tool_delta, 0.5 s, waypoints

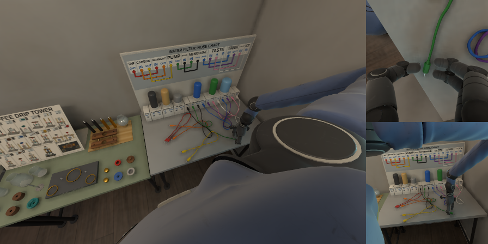R 415 875 519, 2 100 -1, 16 0 99, 26, tips 0 -25 158, 15 24 160, -15 24 160. Base. Head -34 52. Camera 904, 0 79 62, 100 0 0

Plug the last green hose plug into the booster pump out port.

R496502514499499495499t500500500i500500500m500500500 B500500500
